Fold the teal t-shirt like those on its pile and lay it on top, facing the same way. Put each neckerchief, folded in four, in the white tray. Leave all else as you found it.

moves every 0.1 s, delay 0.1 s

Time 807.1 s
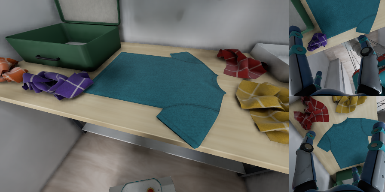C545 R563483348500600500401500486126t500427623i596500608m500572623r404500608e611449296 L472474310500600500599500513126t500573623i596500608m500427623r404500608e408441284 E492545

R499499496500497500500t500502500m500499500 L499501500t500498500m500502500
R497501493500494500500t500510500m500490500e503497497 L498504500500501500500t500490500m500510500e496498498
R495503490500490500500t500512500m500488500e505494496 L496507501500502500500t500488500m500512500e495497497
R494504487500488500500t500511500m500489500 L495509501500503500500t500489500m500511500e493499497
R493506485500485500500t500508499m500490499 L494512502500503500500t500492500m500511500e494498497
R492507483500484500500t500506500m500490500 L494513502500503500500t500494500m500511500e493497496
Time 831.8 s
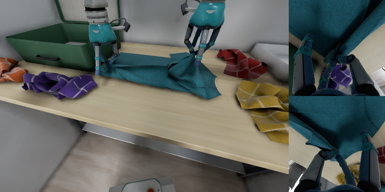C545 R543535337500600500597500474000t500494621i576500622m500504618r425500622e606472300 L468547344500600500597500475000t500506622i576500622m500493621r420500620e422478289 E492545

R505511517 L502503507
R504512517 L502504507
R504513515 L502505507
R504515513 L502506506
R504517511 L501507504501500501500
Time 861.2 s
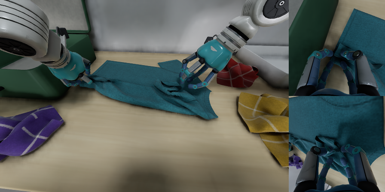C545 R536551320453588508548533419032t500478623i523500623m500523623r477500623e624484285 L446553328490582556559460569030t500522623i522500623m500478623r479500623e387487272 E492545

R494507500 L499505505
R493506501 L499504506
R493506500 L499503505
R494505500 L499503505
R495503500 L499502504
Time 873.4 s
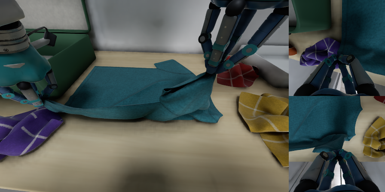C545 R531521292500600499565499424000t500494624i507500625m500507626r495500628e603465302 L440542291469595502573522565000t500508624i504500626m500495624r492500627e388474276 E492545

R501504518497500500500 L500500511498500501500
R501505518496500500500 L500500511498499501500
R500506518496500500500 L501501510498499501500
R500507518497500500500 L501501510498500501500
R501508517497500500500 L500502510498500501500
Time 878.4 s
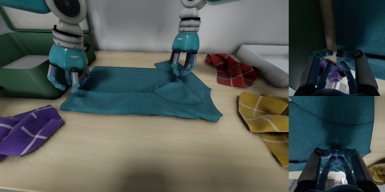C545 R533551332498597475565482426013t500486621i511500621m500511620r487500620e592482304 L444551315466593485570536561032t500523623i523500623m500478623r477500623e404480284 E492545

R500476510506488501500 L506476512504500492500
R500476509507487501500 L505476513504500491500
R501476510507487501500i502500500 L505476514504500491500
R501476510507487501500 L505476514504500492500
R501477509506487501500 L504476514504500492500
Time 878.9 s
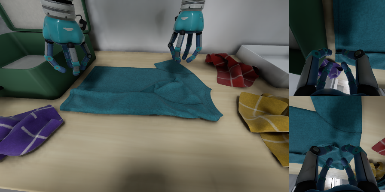C545 R534538338501599485580490440035t500476623i524500623m500524623r476500623e593475305 L447539323480598491575521563036t500525623i525500623m500476623r475500623e401474284 E492545

R501477508506487501500 L503476515504500491500
R501478507506488501500 L503477515504500492500
R501479506506489501500 L503480514504500493500
R501483504505491501500 L502483512503500494500
R501487503503493501500 L500487509502500495500
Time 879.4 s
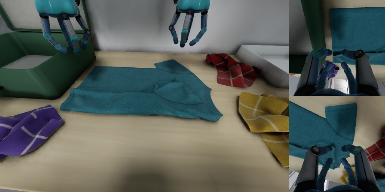C545 R534527343501600496592498460035t500476623i524500623m500524623r475500623e595468305 L449527331495600498577505564036t500525623i525500623m500476623r475500623e399469283 E492545

R500492502502496501500 L500492505502500497500
hold
hold
hold
R500501499 L500501499
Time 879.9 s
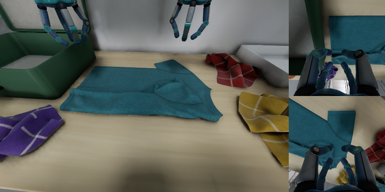C545 R534524344500600500594500466035t500476623i524500623m500524623r475500623e596466305 L450524334500600500577500564036t500525623i525500623m500476623r475500623e398468283 E492545

R500508499e499508501 L500508499e500507501
R500516499e500518501 L500516499e500516501
R500523499e500524501 L500522499e500522501
R500520499e500522501 L500520499e500520501
R500515499e500519501 L500516498e499516502
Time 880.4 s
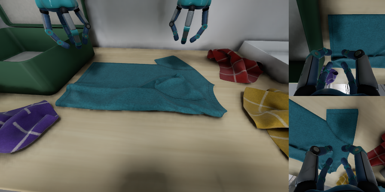C545 R534526344500600500594500466035t500476623i524500623m500524623r475500623e596467305 L450526334500600500577500564036t500525623i525500623m500476623r475500623e398468283 E492545

R500517499e500520502 L500517499e499519502
R500520499e500524502 L500520499e499523502
R501520500e501525502 L500521499e499524502
R501517499e501523502 L500516499e499521502
R500510498e501518502 L500509499e499516502
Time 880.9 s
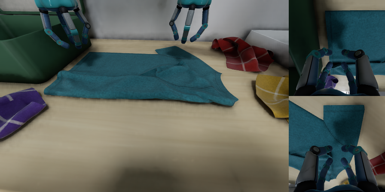C545 R534525344500600500594500466035t500476623i524500623m500524623r475500623e596467306 L450525334500600500577500564036t500525623i525500623m500476623r475500623e397467283 E492545

R500501499
hold
hold
hold
hold
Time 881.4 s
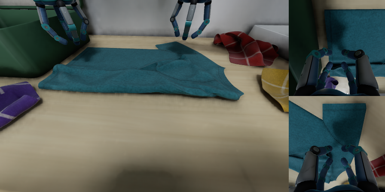C545 R534523344500600500594500466035t500476623i524500623m500524623r475500623e597468306 L450523334500600500577500564036t500525623i525500623m500476623r475500623e397467284 E492545

R500500505 L500500504
R501501511 L500501508
R501502518 L500502514
R501503524 L500502518
R501503529 L500503521
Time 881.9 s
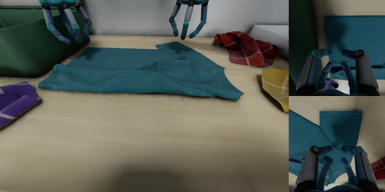C545 R535524350500600500594500466035t500476623i524500623m500524623r475500623e594468307 L450524339500600500577500564036t500525623i525500623m500476623r475500623e399468285 E492545

R501503532 L499504524
R501503532 L499503525
R502503532 L500503525
R502503529 L500503523500499500500
R501502526 L499503519
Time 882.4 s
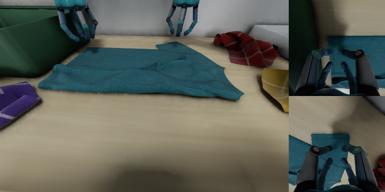C545 R536527368500600499594500466035t500476623i524500623m500524623r475500623e581469310 L450527352500600500577500564036t500525623i525500623m500476623r475500623e411469289 E492545

R501502521 L499501515
R501500514 L500500511
R501499506
L500499501
hold
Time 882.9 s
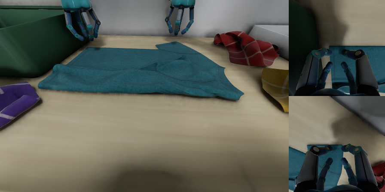C545 R536528376500600500594500466035t500476623i524500623m500524623r475500623e567469311 L449528359500600499576500565036t500525623i525500623m500476623r475500623e422469292 E492545

R500499500500500499500
hold
hold
R501500498 L500500499
R502502498 L499502500
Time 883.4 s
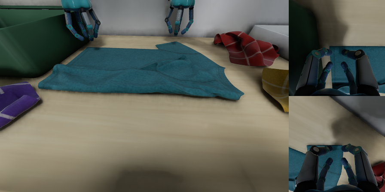C545 R536528377501600500594499466035t500476623i524500623m500524623r475500623e565469311 L449528359500600500576500565036t500525623i525500623m500476623r475500623e422469292 E492545

R503504499 L498505500
R503506499 L497507501
R503508498 L497508501
R502509498 L498508501
R501509499 L499509500
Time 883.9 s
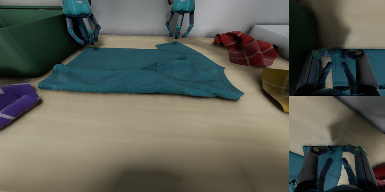C545 R537532376501600500594499466035t500476623i524500623m500524623r475500623e567471310 L448532360500600499576500565036t500525623i525500623m500476623r475500623e424471292 E492545

R500509499 L500509499
R501508499 L500508499
R501507499 L500506499
R500505499 L500505499
R499503499 L500504499
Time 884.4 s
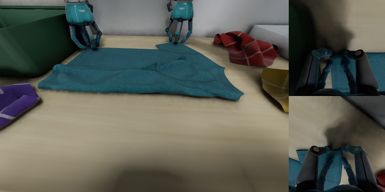C545 R538537376501600499594499466035t500476623i524500623m500524623r475500623e566474310 L448537360500600500576500565035t500525623i525500623m500476623r475500623e425474291 E492545

R500501499
hold
Rm500501500 Lm500499501
hold
Rt500505500i496500500m500496500r503500501 Lt500496500i496500500m500503501r503500500
Rt500506500i495500500r504500501 Lt500495500i495500500r504500500
R500501500t500506500i495500500m500495500 Lt500495500m500504500r504500500
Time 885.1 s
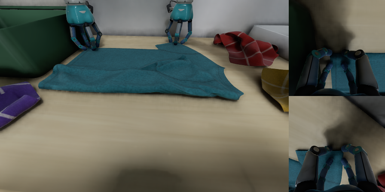C545 R537538376500600499594499466034t500477623i524500623m500524623r477500623e565474310 L448537360500600500576500565034t500524623i524500623m500476623r476500623e426474292 E492545

Rt500506500i495500500m500495500r505500500 Lt500495500i495500500m500504500r504500500
Rt500506500i495500500m500495500r505500500 Lt500495500i495500500m500504500r504500500
Rt500506500i495500500m500495500 Lt500495500i495500500r504500500
Rt500506500i495500500m500495500r504500501 Lt500495500i495500500m500503501r504500501
Rt500506500i495500500m500495500r504500501 Lt500495500i495500500m500503501r504500501
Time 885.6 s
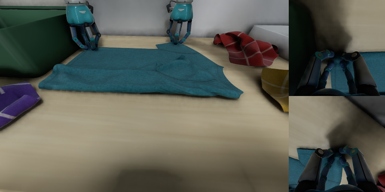C545 R537538376500600499594499466017t500486624i517500623m500517623r483500623e565474310 L448537360500600500576500565020t500516623i517500623m500482622r481500623e426474292 E492545

Rt500506499i494500500m500495500r505500500 Lt500495500i495500500m500504501r504500500
Rt500506500i494500500m500495500r506500500 Lt500495500i495500500m500504500r506500500
Rt500506500i494500500m500494500r505500500 Lt500495500i494500500m500505500
Rt500506499i493500499m500494499r501500500 Lt500494500i494500500m500505500r505500500
Rt500503498i491500498m500493499r500500499 Lt500494499i494500499r506500499
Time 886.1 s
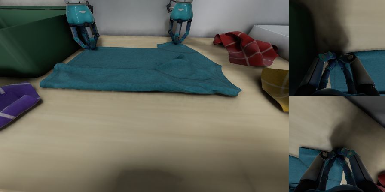C545 R537537376500600499594499466005t500493625i512500625m500511624r487500624e565474310 L448537360500600500576500565009t500509624i511500624m500487623r487500623e426474292 E492545

Ri492500499m500492499 Lt500494499i493500499m500505500
Rt500515491i481500488m500483489r517500491 Lt500493499i492500501m500504500r506500499
Rt500525483i468500474m500470475r530500479 Lt500498499i491500501m500501500r501500500
Rt500532475i460500460m500462462r538500467 Lt500491495i486500493m500511494r511500494
Ri461500462m500463464r537500468 Lt500479486i473500477m500527482r527500482
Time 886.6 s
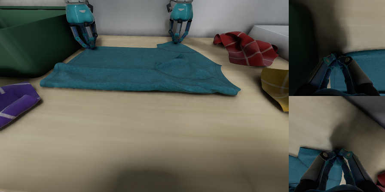C545 R537538376501600500594499466001t500494624i509500625m500508624r489500623e565474310 L448537360500600500576500565004t500506625i506500627m500488625r488500625e426474292 E492545

Ri462500463m500464465 Lt500470477i463500460m500537468r538500468
Lt500469474i460500457m500538465r539500464
Ri463500464 Lt500470475i461500460m500536467r538500465
hold
Lm500532469r535500467
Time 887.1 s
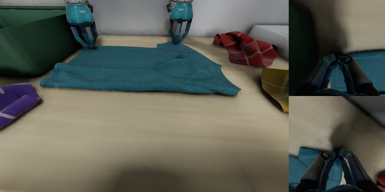C545 R537538376501600500594499466000t500494624i508500624m500508623r490500622e565474310 L448537360500600500576500565000t500505624i505500624m500496621r493500622e426474292 E492545

hold
hold
R501499499 L500501499
R501496499 L500498498
R501491498 L500495497
R500486497 L500492496
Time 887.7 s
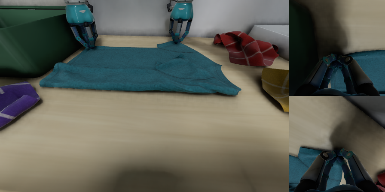C545 R538537376501600499594499466000t500494624i508500624m500508623r490500622e566474310 L448537360500600500576500565000t500505624i505500624m500496621r493500622e425474291 E492545

R500484496502500501500 L500489496501500501500
R499484495503500501500 L500488496503500501500
R500484494504500501500 L500489495504500502500
R500484493505500501500 L499490494505500502500
R501485492506500501500 L499490494506500502500
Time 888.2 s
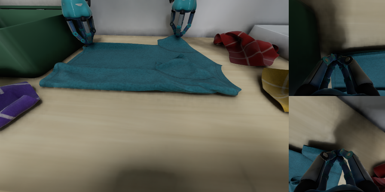C545 R537530374500600504594502466000t500494624i508500624m500508623r490500622e576470310 L448532358498600503576499565000t500505624i505500624m500496621r493500622e418471291 E492545

R500485491506500501500 L499492493506500502500
R499486491505500501500 L499493493505500502500
R499488491505500501500 L499494494504500502500
R500490492504500501500 L500495495503500501500
R500493494502500501500 L500496496502500501500
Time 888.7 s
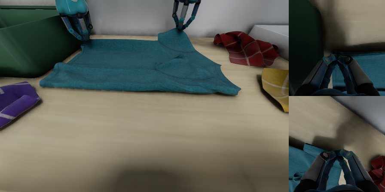C545 R537523370498599515594507466000t500494624i508500624m500508623r490500622e587467309 L447529355494599514576495565000t500505624i505500624m500496621r493500622e409469289 E492545

R500496497 L500497497
L500498498501501500500
hold
R500498499
hold
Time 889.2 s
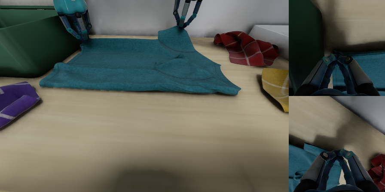C545 R537521369497599516594508467000t500494624i508500624m500508623r490500622e590466308 L447528354494598516577494564000t500505624i505500624m500496621r493500622e406468288 E492545

R500498499501500500500
hold
hold
hold
R500496497 L500497498
R500492493 L500496497501500501500
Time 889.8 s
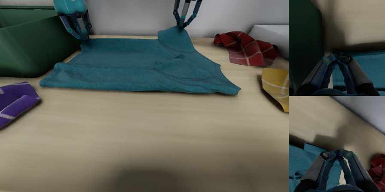C545 R537521369497599517594508467000t500494624i508500624m500508623r490500622e590466308 L447528354494599516577494564000t500505624i505500624m500496621r493500622e407468288 E492545

R499487489501501500500 L499495495502500501500
R499484486502502500500 L499495493503500501500
R499483483502502500500 L499494492503500501500
R499483482502502500500 L499494492503500501500
R499483481502502501500 L500494492504500501500
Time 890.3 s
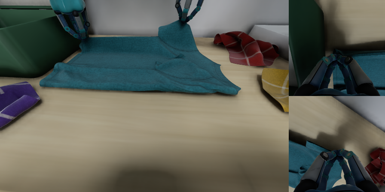C545 R536515363498598519593509465000t500494624i507500624m500507623r490500622e594463307 L447526352492598520577493564000t500505624i505500624m500496621r494500622e403467287 E492545

R498485480502503501500 L499495492504500501500
R498487480 L499496491503500502500
R499490480501502500500 L499496491503500502500
R499493480502503500500 L500497492504500501500
R498496479503503500500 L500498492504500501500
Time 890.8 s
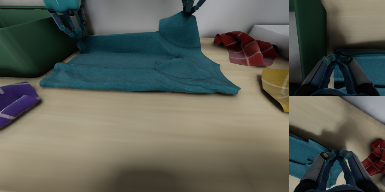C545 R535508353498597523591511461000t500494624i507500623m500507623r490500622e600459305 L446524348490596526577491563000t500504624i505500624m500496621r494500622e398465285 E492545

R498498478503502500500 L499499491504500501500
R498499477504502499500 L499499491504500501500
R498499476504502499500 L499499491503500502500t500471476
R498498476504502499500 L499499491503500502500
R499499476504503499500 L500500490504500501500
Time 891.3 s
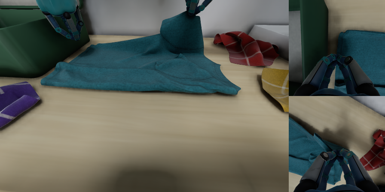C545 R534507341500596529590513458000t500494624i507500623m500507623r490500622e604458303 L445524344488593533577488562000t500505624i505500624m500496621r494500622e394465283 E492545

R498499476504503499500 L499501490504500501500t500476481i467500470m500526477r528500476
R498499476505502499500 L499501491504500502500t500482487i475500480m500518486r520500485
R498499476505502500500 L499501492504500502500t500489493i484500489m500510494r511500493
R498499477504502500500 L499500492504500501500t500496497i494500496m500500499r502500499
R498499478504502499500 L499501492503500501500r502500498
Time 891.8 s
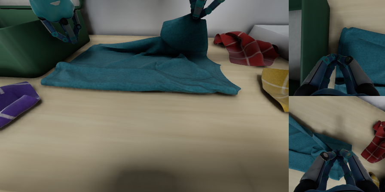C545 R533507328502593538588516455000t500494624i507500623m500507623r490500622e604457303 L445525339485590540578485561000t500505624i506500625m500495621r493500622e391465281 E492545

R498502479503502500500 L499502492503500502500m500501499r503500498
R498505479503502501500 L500502493504500502500t500495497
R498509480503502501500 L500502493504500501500
R498511480503502501500 L499503493504500501500i493500496
R499513481503502501500 L499504493503500502500
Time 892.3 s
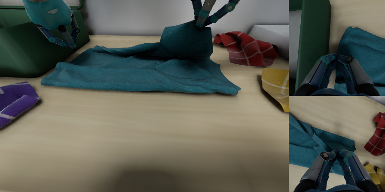C545 R532510317503590544586520453000t500494624i507500623m500508623r490500622e602459304 L444527336483587547578483560000t500506624i507500625m500494621r491500622e389466279 E492545

R499515481503503500500 L500504493503500502500t500496497
R498516482503503500500r535500469 L500505494504500501500
R498516482503502501500 L500505494504500501500
R499516483502501501500e490508503 L500504495503500501500
R499516484501501500500e487501504 L500504495502500501500r504500498
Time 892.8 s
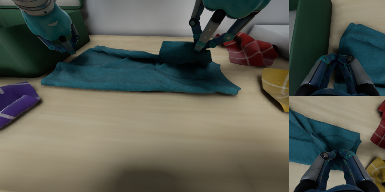C545 R531519308504587548583524450000t500494624i507500623m500508623r490500622e597467306 L444530333481583552578481559000t500506623i507500625m500494621r491500622e388469279 E492545

R499515485e489503504 L499504495
R499516485e488505503 L499504495
R499515487e487502503 L500504496
R499513489e487498503 L500503497i494500496
R499511491e488496503 L500503497
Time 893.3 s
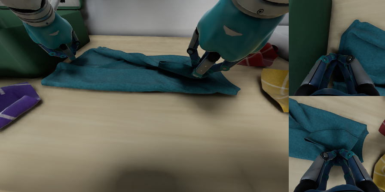C545 R530528300505587549583524450000t500494624i507500623m500507623r490500622e590468308 L444533331480582554578480559000t500506623i507500625m500494621r492500622e388471278 E492545

R500507494e491495502
R500503497e495496501
L500499499
hold
Lt500496497
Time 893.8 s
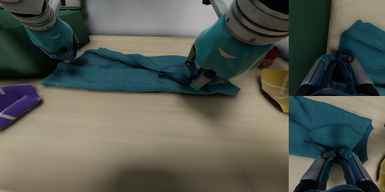C545 R530532297505587549583524450000t500494624i507500623m500507623r490500622e586466309 L444534330480582554579480559000t500506623i508500624m500494621r492500622e388472278 E492545

L501498499i494500497m500501499
L502494501498500499500t500502499i500500499m500496501r499500500
L503489503495500498500t500513500i512500500m500487502r490500501
L504484506492500497500t500519500i519500500m500482502r484500501
L506481509490500496500
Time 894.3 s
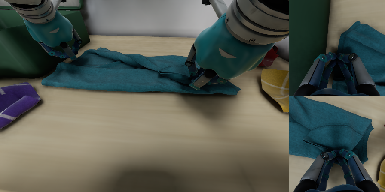C545 R530532297505587549583524450000t500494624i507500623m500507623r490500622e587466309 L445532331482585549578482560013t500514623i513500624m500487622r487500623e388470278 E492545

L509483512488500496500
L510487515487500495500t500502500i504500500
L511490517486500494500m500499500
L512492519486500494500i499500499
L513493521487500495500t500499500
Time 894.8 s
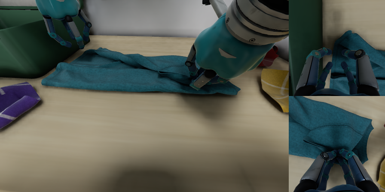C545 R530532297505587549583524450000t500494624i507500623m500507623r490500622e587466309 L450525339490596527577490563036t500525623i526500624m500475623r475500623e395466283 E492545

L513493523487500495500
L512495522488500495500i499500500r501500500
L512497521489500496500
L509498517492499497500t500499501i499500500m500501500
L507498512495499498500
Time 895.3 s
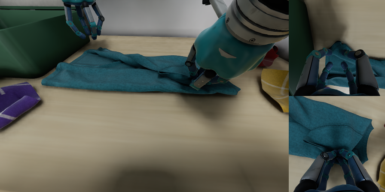C545 R530532297505587549583524450000t500494624i507500623m500507623r490500622e587466309 L457523350498600503577499564035t500525623i525500623m500475623r476500623e412466290 E492545

L503498506498500499500
hold
L499498499500500500500
hold
hold
